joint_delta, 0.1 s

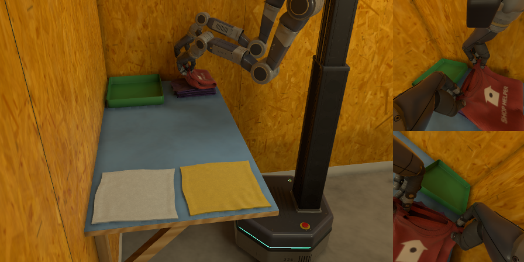R joints 9 21 7 89 7 -76 -21, 539 -291 938, -3 -5 -100, 100 7 -4, 2, tips 16 29 124, 21 47 124, 7 45 125, -13 47 122, -28 49 109. L joints -35 29 1 71 11 -56 11, 506 -160 938, -7 -33 -94, -89 44 -8, 1, tips 17 -33 124, 23 -50 126, 2 -47 125, -13 -47 122, -27 -49 110. Torso joints 700. Base. Camera 432 1510 1564, 2 -87 -50, -100 -2 -1

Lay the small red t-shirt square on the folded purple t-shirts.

R499500499489502513497498t503531488i497483491m498493496r500500500l500500500 L502500501488502512495499t502466485i496520490m503509495r500499500l500500500 B500500500
